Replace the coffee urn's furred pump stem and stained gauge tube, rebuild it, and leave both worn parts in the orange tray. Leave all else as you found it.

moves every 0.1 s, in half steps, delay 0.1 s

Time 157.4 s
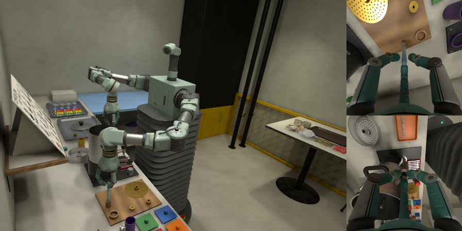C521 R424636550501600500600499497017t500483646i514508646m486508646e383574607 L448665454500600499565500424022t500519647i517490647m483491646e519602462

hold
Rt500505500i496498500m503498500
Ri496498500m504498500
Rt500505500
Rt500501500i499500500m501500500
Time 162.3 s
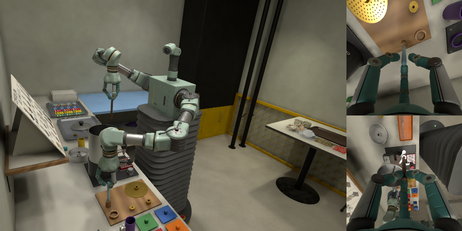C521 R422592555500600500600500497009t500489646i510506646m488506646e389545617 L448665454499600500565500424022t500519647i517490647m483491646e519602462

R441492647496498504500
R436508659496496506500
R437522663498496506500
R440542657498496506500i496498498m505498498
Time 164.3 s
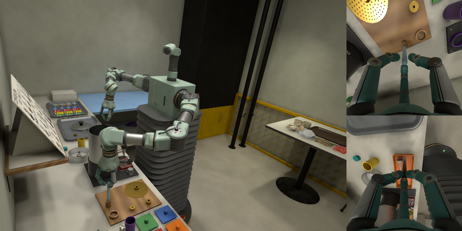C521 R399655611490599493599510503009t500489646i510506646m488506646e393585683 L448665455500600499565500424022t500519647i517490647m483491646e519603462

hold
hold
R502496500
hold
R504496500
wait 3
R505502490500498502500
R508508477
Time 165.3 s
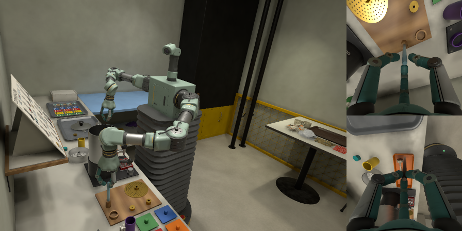C521 R399654610490599493599510503009t500488646i510506646m488506646e392585683 L448665455500600499565500424022t500519647i517490647m483491646e519603462

R512524473
R510540475500498502500
R509550485
R505552492
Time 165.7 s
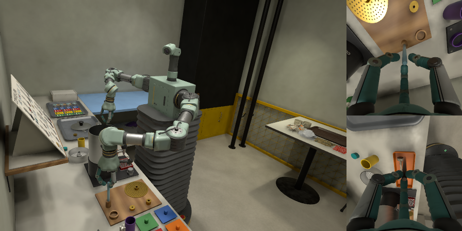C521 R400659606489599493599511504009t500488646i510506646m488506646e389587676 L448665454500600499565500424022t500519647i517490647m483491646e519603462

R504542498 L502496502
R502530500i497498499m505499498
R502516502
hold
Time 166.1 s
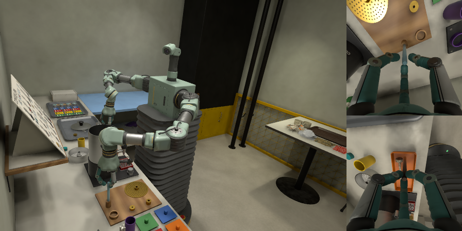C521 R401666606489599493599511504009t500488646i511506646m489506646e388590675 L448665455500600499565500424022t500519647i517490647m483491646e519603462

hold
hold
hold
hold
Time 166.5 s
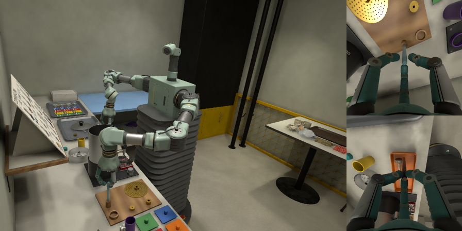C521 R401666606489599493599511504009t500489646i511506646m489507646e388590675 L448665455500600499565500424022t500519647i517490647m483491646e519603462

hold
R500500500
hold
hold
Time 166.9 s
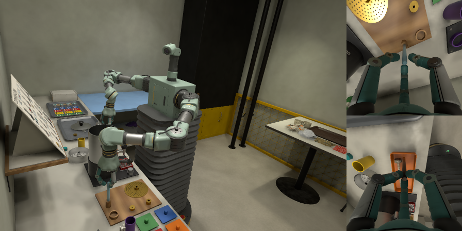C521 R401666606489599493599511504009t500489646i511506646m489507646e388590675 L448665455500600499565500424022t500519647i517490647m483491646e519603462

hold
Rt500503499i495499498m504497498
hold
Rt500502499
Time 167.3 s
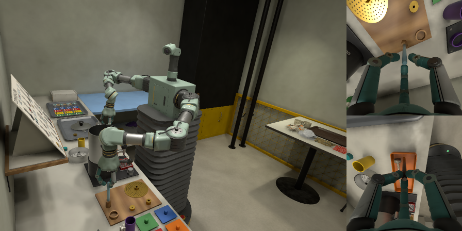C521 R401667606489599493599511504008t500489646i511506646m489506646e388590675 L448665455500600499565500424022t500519647i517490647m483491646e519603462

R504500500i496499498m503498498
R510502495i497499499m503499499
R517504485
R526504468t500501500
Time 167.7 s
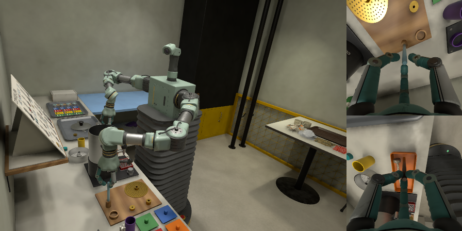C521 R401667605489599493599511504008t500489646i510506646m488506646e388590674 L448665455500600499565500424022t500519647i517490647m483491646e519603462

R532508453
R536512445e465508412
R538518443i498499499e469514406
R536522443
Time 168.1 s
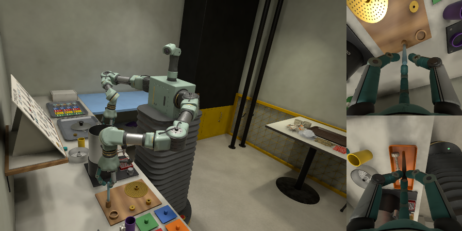C521 R406668598489599493599511504009t500488646i510506646m488507647e383591662 L448665455500600499565500424022t500519647i517490647m483491646e519602462

R534528445
R532532447
R530536449
R526540452
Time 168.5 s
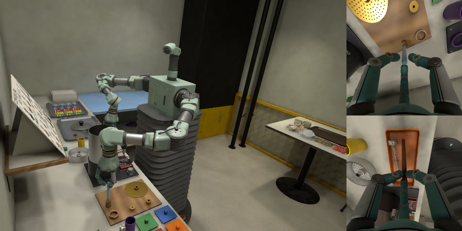C521 R411673589489599494599511504010t500488646i511506646m487507648e380596648 L448665455500600499565500424022t500519647i517490647m483491646e519602463

R523546456
R521552460
R517556465
R516558469
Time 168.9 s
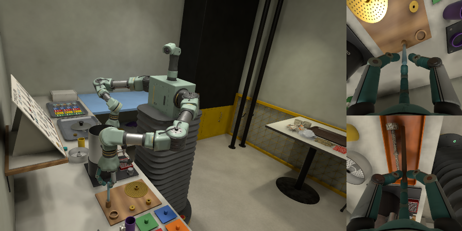C521 R414681582489599494599511504013t500488647i511508646m486508648e380603638 L448665454500600499565500424022t500519647i517490647m483491646e519602462

R510556475e507538465
R507550481
R503540488
R503532492t500502499i498498499
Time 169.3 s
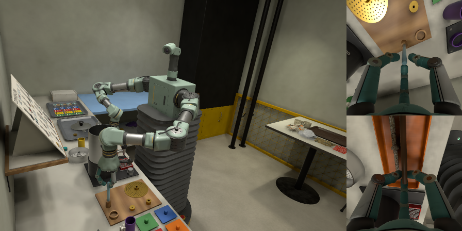C521 R416690577489599493599511504006t500489646i509506646m491505645e381609633 L448665454500600499565500424022t500519647i517490647m483491646e519602462

R502522496
hold
hold
hold
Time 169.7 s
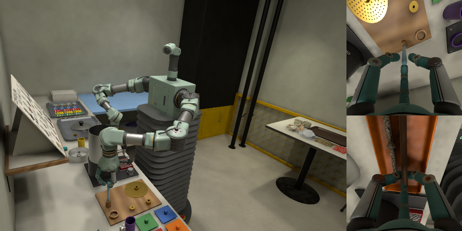C521 R416694577489599493599511504004t500490646i508505645m491505645e382611632 L448665454500600499565500424022t500519647i517490647m483491646e519602462

hold
hold
hold
Lt500495500i496503500m504502500
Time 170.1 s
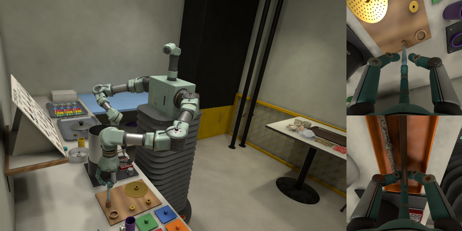C521 R416694577489599493599511504004t500490646i508505645m491505645e382611632 L448665454500600499565500424022t500519647i517490647m483491646e519602462

Rt500496501i503501501m497502501
Rt500493501i507503501m494503501 Lt500494500i496503500m504502500
Rt500492501i508504501m493504501 Lt500494500i495503500m504502500
Rt500494500 Lt500495500i495502500m504502500
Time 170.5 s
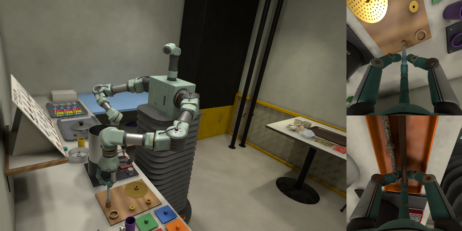C521 R416694577489599493599511504012t500486646i512507646m488507646e382611632 L448665454500600499565500424013t500513647i513493647m487493647e519602462

Lt500494500i495503500m504502500
Lt500497498i497502498m503502498
Lt500494496i492505495m508505495
Lt500491494i488507492m512507492
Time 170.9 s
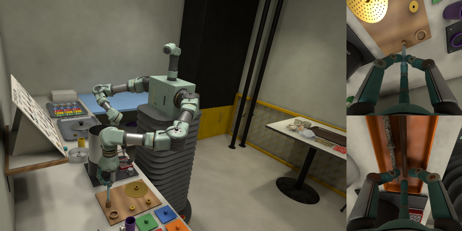C521 R416694577489599493599511504021t500481646i516509646m484509646e382611632 L448665454500600499565500424008t500510647i511494647m488493647e519602462

Li487507492m513507493
R502498502 Lt500491495m512507493
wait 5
R502492502
R502482502
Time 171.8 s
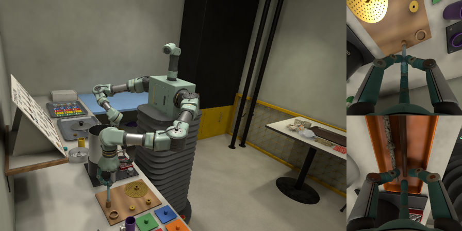C521 R416694577489599493599511504022t500481646i516509646m484509646e382611632 L448665454500600499565500424007t500510646i510494646m489494646e519602462

R500462502 L502494502
R500438502 L502486502
R500406502500502500500 L502472502
R502370500500508498500e482416503 L502456502
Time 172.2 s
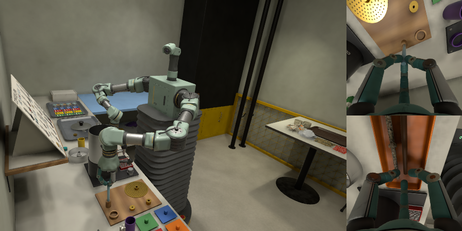C521 R416688577489599493599511504022t500481646i516509646m484509646e380606633 L448664454500600499565500424007t500510646i510494646m489494646e519601462

R496350500500516496500 L500438502
R484348499500526496500 L500424502
R458372497500536494500 L500404502
R421408492500544494500 L502378502
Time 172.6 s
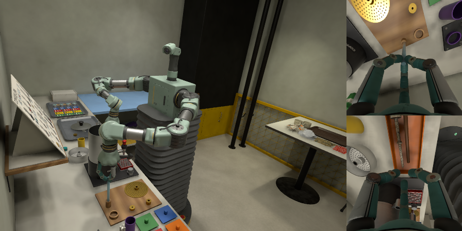C521 R414665576490599494599510495022t500481646i516509646m484509646e378592635 L448655454499600499565500424007t500510646i510494646m489494646e519595461

R383444487499548492500 L500352504500502500500
R352472486499552492500 L499336508500504500500
R334488483499556492500 L497328518500506500500
R324494482500558494500 L494328531500508500500
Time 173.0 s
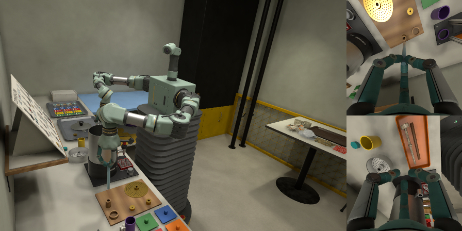C521 R396656574493600496595505468022t500481646i516509646m484509646e379588643 L448632455499600499564500423007t500510646i510494646m489494646e518580461

R322496482500560494500 L490334551502508500500
R322496482500560494500 L486344573500508500500
R328500483502558494500e496496446 L480364598500510498500
R336508483502556496500 L474386622500510498500
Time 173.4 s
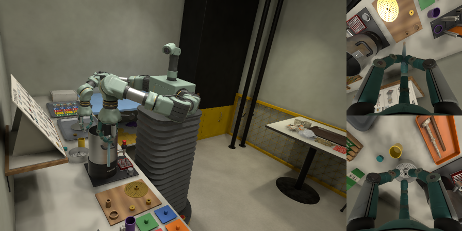C521 R367655571497600498579501439022t500481646i516509646m484509646e378588640 L446606463499600500561500421007t500510646i510494646m489494646e514563465

R358528485502552498500 L469412641500510498500
R395562488502544498500 L466436657502510500500
R435598493502534500500 L463458663500510500500
R470624496502524500500 L463478669502508500500
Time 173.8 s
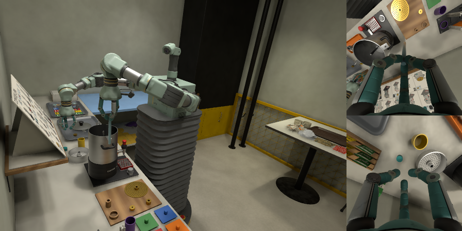C521 R345661568500600500559500419022t500481646i516509646m484509646e378592629 L440592485500600499556499417006t500510646i510494646m489494646e504555471

R490624501500516502500 L463490671500508500500
R500600500500508502500 L463496671502508500500
R502566502 L463498671502510500500e393512571
R504534500 L463498671502510500500
